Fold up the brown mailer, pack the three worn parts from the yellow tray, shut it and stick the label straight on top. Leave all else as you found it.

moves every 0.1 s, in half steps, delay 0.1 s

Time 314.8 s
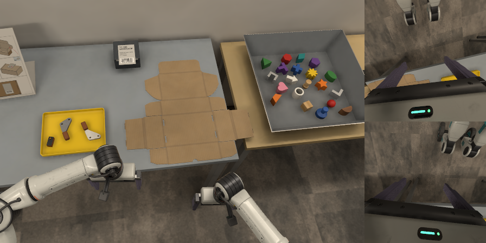C562 R549779314500600500400500498128e588711249 L466769328500600500400500498128e399714296

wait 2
R502500501501504503500
R502500501502510504500
R503500502503516507500
R505498503506520510500e510508480
R506498506506526513500
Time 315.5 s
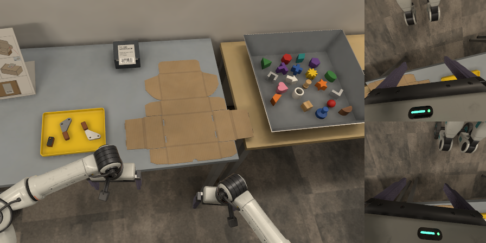C562 R550779314495600503401495509128e590713247 L466769328500600500400500498128e399714296

R506498506506532517500
R504500509506536522500e519524472
R503500511505540524500e518524469
R500498512505544526500e520532470
R497498517504548533500e523542469
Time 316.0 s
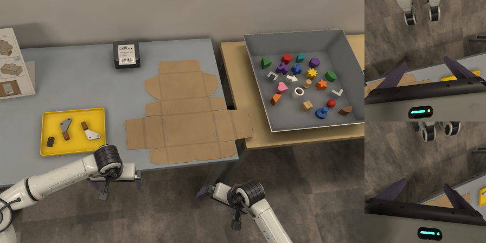C562 R551779317477596513413473542128e595720239 L466769328500600500400500498128e399714296

R493498519502550536500e521546473
R487496522499550541500e521552477
R477494526497548545500
R471492529492548549500
R462490533490546552500e515566498
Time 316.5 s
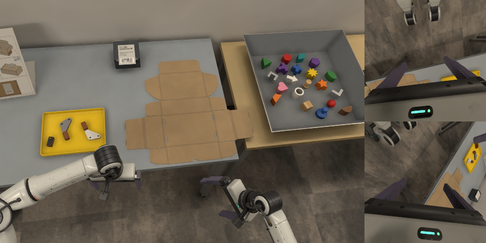C562 R546777323450582528459449575128e601735233 L466769328500600500400500498128e399714296

R453486535486544555500e513570505
R443480538480538558500e510572518
R434474540477534558500e506564529
R428472539473528556500e501564533
R425472532472520551500e497554545 Le500496500
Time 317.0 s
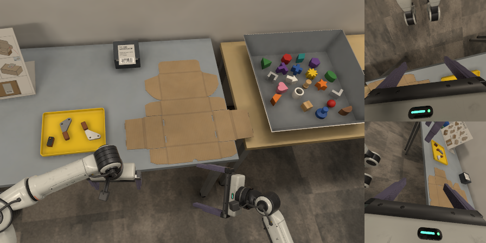C562 R530772334425554537515459590128e603754239 L466769328500600500400500498128e399714296

R428482523470510538500e493542551
R436496511472498520500e487534565
R452518499479488499500e485524561
R466532491483482485500e482510561
R472536488486480477500e480502560
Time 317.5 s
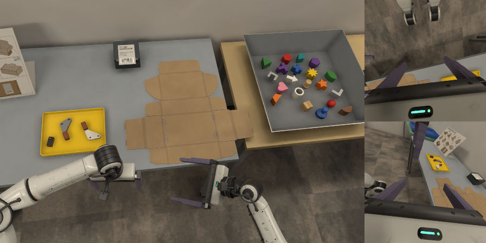C562 R514773335418552522516484597128e599762255 L466769328500600500400500498128e399714296

R478534489487480471500e478494561
R487532490487482467500e475482562
R494526494488486465500e474470559
R502520497489488463500e472468555
R510514499493490461500e472464551
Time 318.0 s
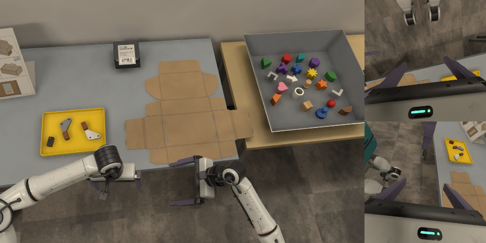C562 R511781333436576503497494600128e592756272 L466769328500600500400500498128e399714296

R516510500496492460500e470458543
R521504503496496460500e470452538
R526496506497498461500e472452532
R531490507499500462500e472452528
R532486505500502465500e477456519
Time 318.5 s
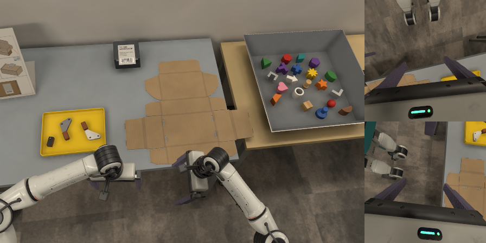C562 R518781334467595497492500600128e584744282 L466769328500600500400500498128e399714296

R531482507501504468500e476458516
R529480506501506470500e478462513
R527480505501506475500e480464509
R525482505502504478500e484472507
R520484505501504482500e488478504
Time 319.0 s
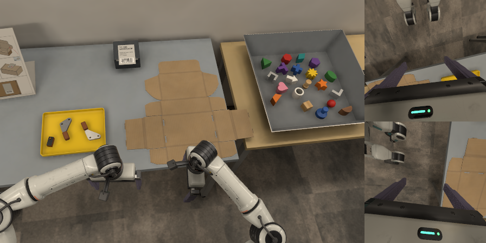C562 R526776336493600499496501600128e579734285 L466769328500600500400500498128e399714296

R515486502501502487500e493484500
R511490502502502492500e496490500
Re497494501
hold
hold
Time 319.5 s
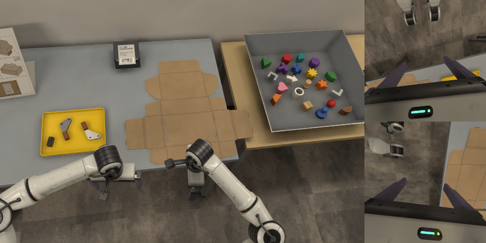C562 R528774336500600500498500600128e578731285 L466769328500600500400500498128e399714296

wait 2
B501500495
B502500486
B503500475
R503500499 B504500464
L503500499 B506500454
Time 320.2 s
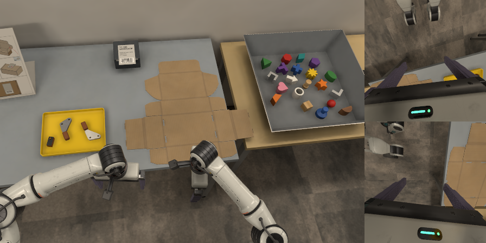C562 R536774333500600500505500600128e582731278 L474769329500600500400500505128e405714301

R503500499 B507500445
R503500499498500499500 B508499438
R501500498 B508499432
B509499427
B509500424
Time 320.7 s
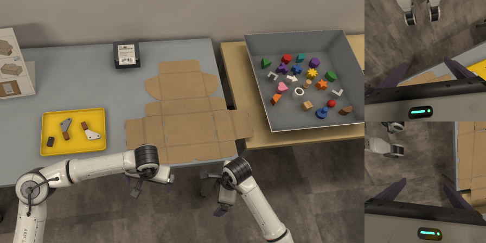C562 R560774319500600500526500596128e594731253 L498769328500600500403500526128e428714318

B510500422
B510499422
B510499424
L503500499 B509499427
B508499431
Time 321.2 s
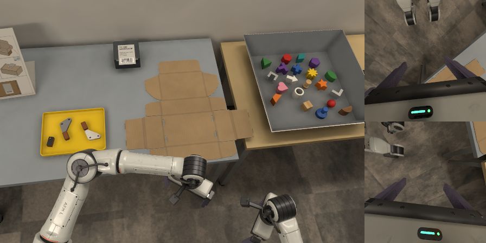C562 R586774292500600500553500585128e599731219 L529769320500600500415500553128e459714330

B507500437
B507500444
L497500501 B506500453
B505500463
L499500502 B503500473
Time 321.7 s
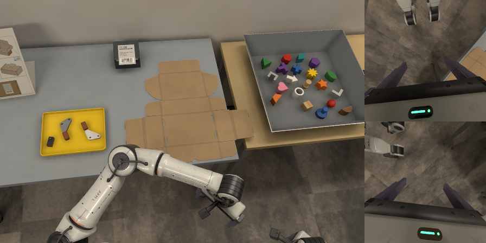C562 R599774268500600500570500571128e597731196 L550769307500600500429500570128e482714332

R499500502 B502500483
R498500503 L499500502 B502500493
B507500500
L499500502 B518500501
B530500500
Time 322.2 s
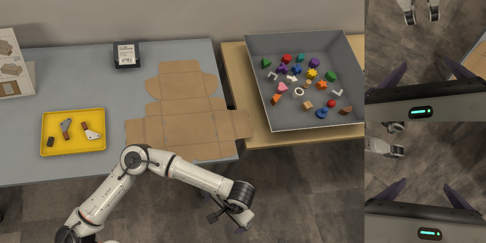C562 R602774265500600500573500568128e598731196 L555769306500600500432500573128e487714335

R503502502500500500500 B541500500
B550500500
B556500500
B561500500
B564500500
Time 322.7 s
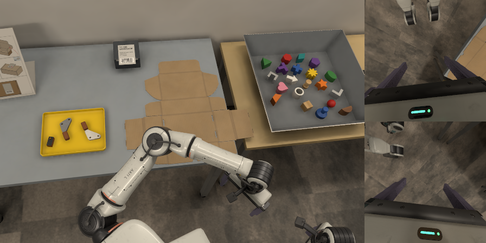C562 R621774283500600500573500568128e619731214 L574769324500600500432500573128e508714354

B564500500
B561500500
B557500500
B551500500
B542500500
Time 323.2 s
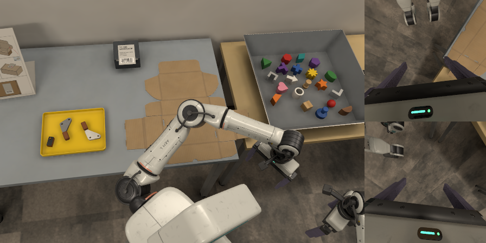C562 R646774306500600500573500568128e643731237 L598769347500600500432500573128e532714376

B532500500
B521500500
B510500501
B502500504
B500500512
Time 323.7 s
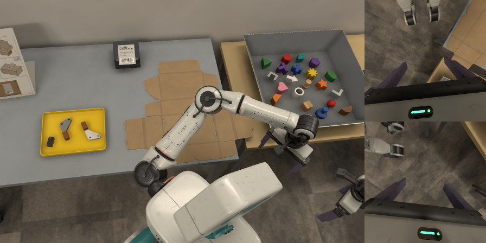C562 R655774315500600500573500568128e650731244 L608769356500600500432500573128e539714383

B502500522
B505500532
R501500503 L499500502 B506500541
L499500502 B507500550
R499500502 B508500557
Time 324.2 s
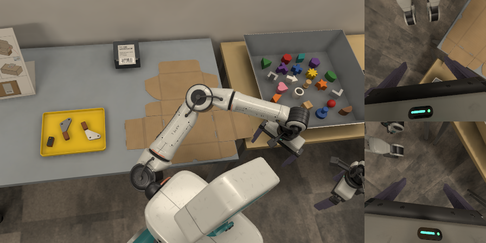C562 R652774331500600500565500576128e656731263 L600769366500600500424500565128e526714386

L499500502 B509501564
B509501569
B509501574
B510500577
R499500502 B510500579
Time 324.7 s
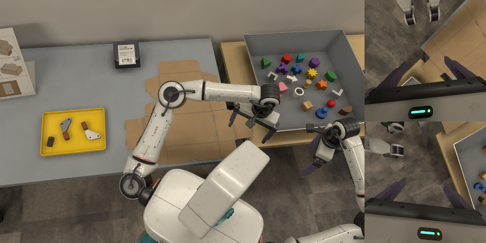C562 R635774370500600500540500592128e659731303 L576769388500600500408500540128e501714386

B510501579
B510501578
B510501577
L500500500 B510501574
B509500569
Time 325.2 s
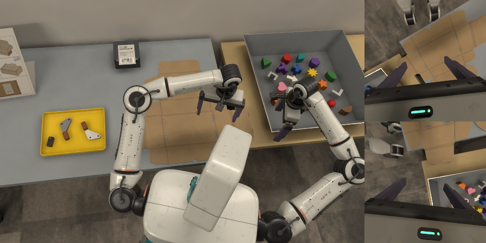C562 R611774400500600500514500599128e650731346 L549769401500600500401500514128e475714379

R501500498 B508500563
B507500557
B506501549
B505501541
B504500532
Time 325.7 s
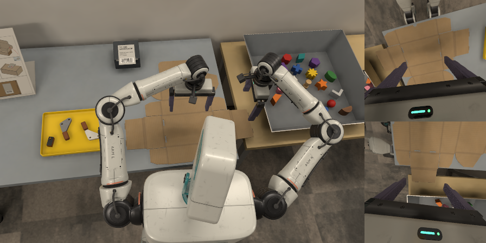C562 R586774419500600500492500600128e637731373 L524769407500600500400500492128e458714370

L503500499 B503500522
R503500499 B502500512
R503500499
L502500501
hold
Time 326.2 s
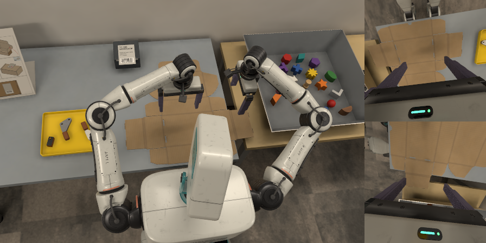C562 R579774423500600500486500599128e634731378 L518769407500600500401500486128e456714367

hold
hold
R494508506500518500494e497488498 L473506502500464500493
R487516511499536502489e490484501 L445514507500426500487
R483516513499542502500e487490506 L434516509500414500500
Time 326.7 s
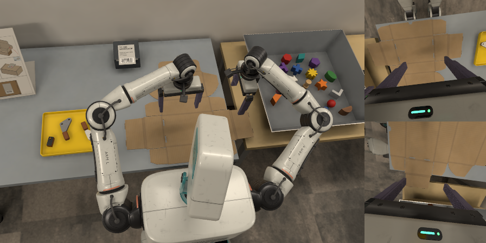C562 R578776424500600500496500600127e633730378 L514770408500600500405500468125e451713366

R485518514499544502494 L437516509500414500493
R485518514499544502500 L438516507500414500500
R485518514500542500494 L437518509500414500493
R485518514500542500500 L437518509500414500500e462492477
R486518512499542502494 L441516509500414500494e468490476
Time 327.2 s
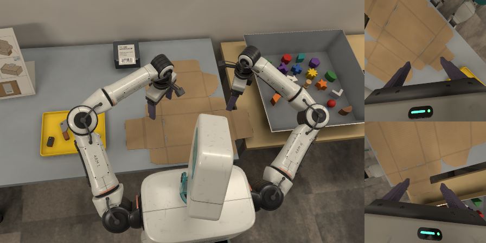C562 R574780427499600499536501593105e630730380 L497775410500600500459500409101e439712360

R485518514499542502500 L451520513500414500500e477496484
R485518514499542502495 L461524519500414500495e489498491
R485518514499542502500 L476524521498414499500
R486518512500542500494 L488522521499414497495
R485518514500542500500 L496524523499416497500
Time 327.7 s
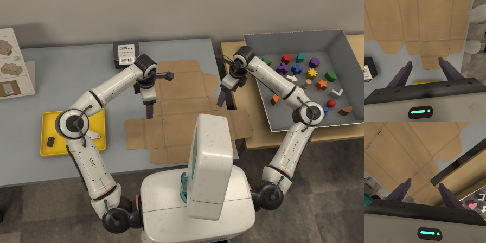C562 R569785431497600498570503571089e626731383 L486781414501600499540499408085e436711358

R485518514499542502494 L499526525498416499496
R485518514499542502500 L502528527498414499500e522498511
R485516514499544502495 L504528528499414497495e523496509
R485516514500542500500 L504528528499414497500
R486518512500540500497 L504528528499416497500
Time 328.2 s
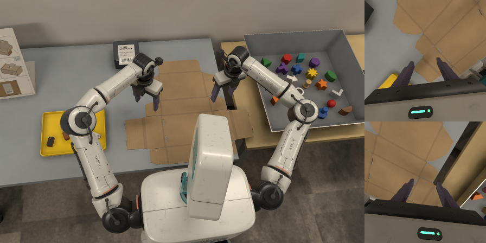C562 R565790435496600499593504537077e622732385 L486788422504600499594496466076e442712361

R488516512500534500500 L505524524499430497500
R491510507499526502500 L504516516501450498500e503514511
R495504504500514500500 L500508507500472500500e496512507
L499502502500490500497
R500500500502500501500
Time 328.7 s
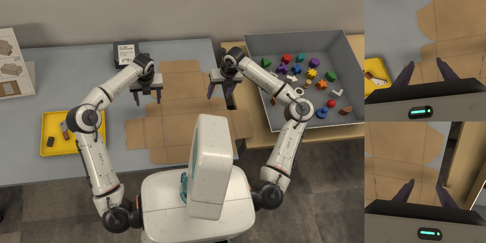C562 R563793437496600499599504514074e620732386 L487793426505600500599495515076e443714364

L500500500
hold
hold
hold
hold
R510536506 L512538507500502500500
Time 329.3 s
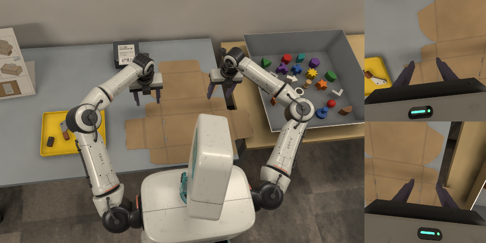C562 R563793437495600500599505514074e621732386 L487793426505600501599495514073e443714364

R521572512 L521574515
R523584512498502499500e513530501 L522584518
R520572510e509524501 L517570515500502500500
R510554506502500497500 L512554507
R503540502501500494500 L505542503
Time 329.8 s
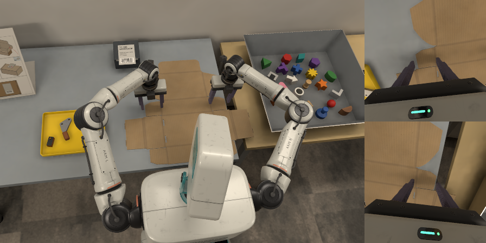C562 R568812440496600499599504513074e623740387 L492812430505600500599495513073e448724370

R498520499 L500522500
hold
R500506500
hold
L500506500
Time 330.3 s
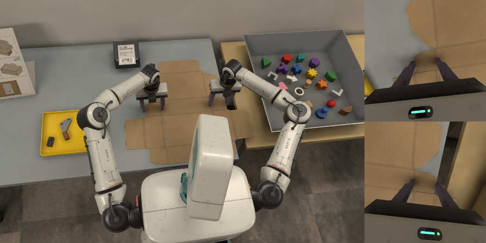C562 R568814440498600500599502513074e622740387 L492814430504600501599496513073e448724371

R494504499500500500500 L504504500
R489502498499500502500 L511502502
R489502498499500502500 L513502501
R493500500 L513500501501500498500
R491498499501500494500 L513498501499500506500
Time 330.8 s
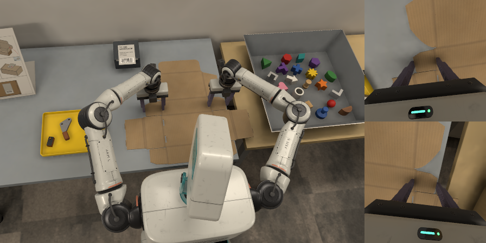C562 R566814439497600500599503513076e622740388 L492814430503600500599497513075e449724371

R489496498503500488500 L512496500499500513500
R480492498502500489500 L503492499498500511500
R469488498 L492488498
R453482497499498506500 L478482498501500494500e461500491
R441474497499498513500 L472474497503500488500e440500483
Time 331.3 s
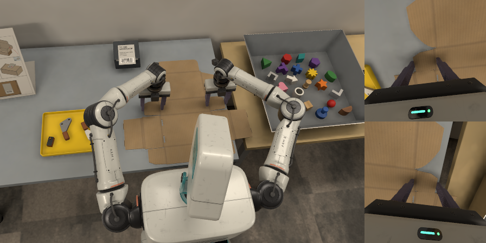C562 R562811439505600500599495513077e616738390 L489811430495600499599505513075e450723371

R441468497498498515500 L480468498503500483500
R446462496499498518500 L496460500502500480500
R450456494498498527500 L518456501503500476500
R451452492496500535500 L537452504504500470500
R444456492494500538500 L552456506504500465500
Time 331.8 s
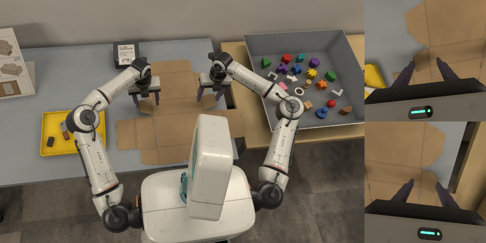C562 R551800438487599499598513513077e616736389 L488800430513599502598487514075e439722366

R438466491495500536500 L559464507504502463500
R435482492494498534500 L563480507503502464500
R440498492493498531477 L561496506502500469478
R461524495497500521500 L540522503
R485548498 L516546500500500493500
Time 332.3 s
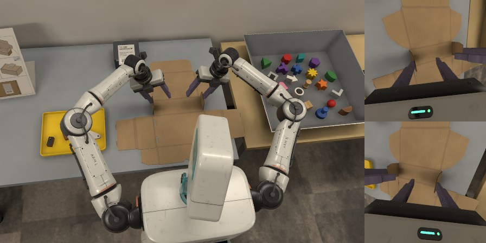C562 R536793436462592496591538513072e617739390 L502793432538592506592462513071e435725366

R496572500 L507570500
R492576502497500501500 L503592499
R487552502500500500500 L511560502
R489540498501500498500 L510540499500500500500
R494532499 L507532500499500502500
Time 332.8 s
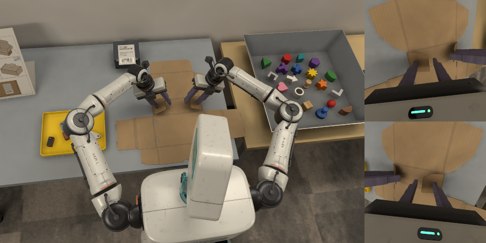C562 R534808436463593495592538513052e617746391 L504808432538592505591462513052e435732368

R497514501501500498522 L503516502501500503522
R500484500500500496500e493480500 L499482502500500504500
R504458500501500491500 L496456500498500508500
R523452504504500486500 L476452497498500515500e516462493
R545468499504500481500 L457470486498500520500e509460489
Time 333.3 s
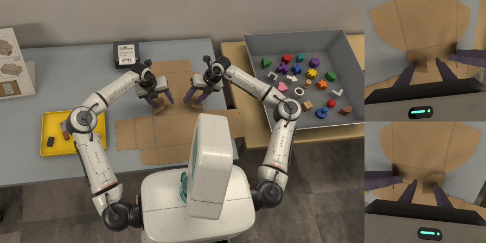C562 R536803436469595496594531513074e615741391 L502803431531595504594469513074e438727368

R543488463502500480500 L468488453497500521500
R536498424502500480507 L484498418498500520507
R553504420501500482500 L474504407499500518500
R574508435500500484508 L448508415498500515507
R588514450499500486500 L429514428496500514500
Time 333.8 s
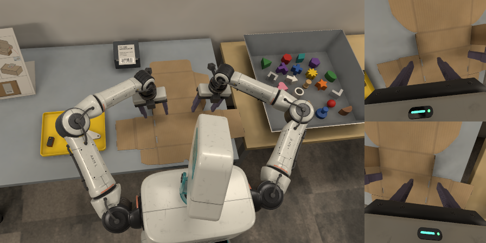C562 R551802421486599499598514514089e626736385 L492802412514599503598486514088e432716359

R595518461500500488500 L419518438496500511500
R599522475499500490500 L411522450497500510500
R599528487499500490504e557512455 L409526462498500508504e438526459
R590528493500500493500e551512458 L412528471498500508500e441538462
R576524497500500496500 L425526477497500505500e448542469
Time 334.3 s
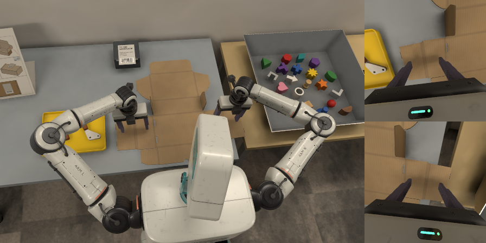C562 R577809415494600500599506514093e643739373 L469809400506600501599494514092e415720346

R547516500500500496500 L457516486498500503500e471528483
R516506500499500497500 L486506496
hold
hold
L500500500
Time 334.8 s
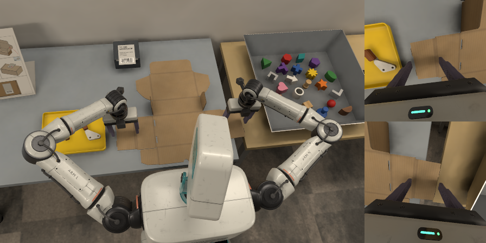C562 R583811414496600499599504514093e646740370 L463810398504600501599496514092e411724344

R499500502
R499508502499500502500 L502508501
R502524501499500506500 L504520500
R500528500499500509500 L509522501
R492514498 L513512501
R488502497 L513504501
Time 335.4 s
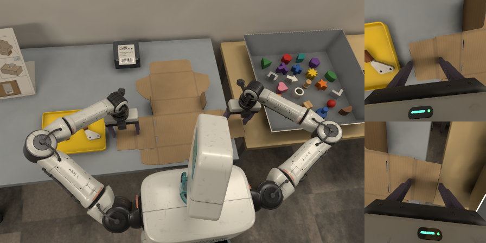C562 R583814415492600499599509513092e647742369 L465814398504600500599496514092e412724346

R489502498 L512502500500500500500
R494500499500500496500 L512500500500500504500
R494496499503500488500 L509496501498500511500
R491492499502500485500 L511492502498500511500
R491486499501500491500 L511488502
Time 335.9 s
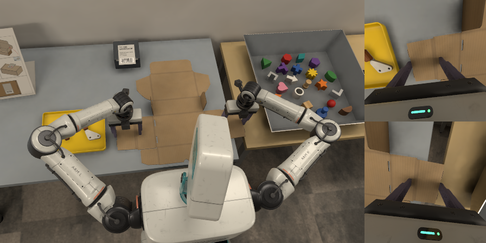C562 R581814414498600500599502514094e644741372 L466813398497600499599503514093e417722350

R488476497 L515476502
R481462496500500504500 L520460502501502491500
R472452497499500509500 L528450503501502487500
R463448496499498509500 L538448506502500485500
R455452494498498511500 L545452506503500483500
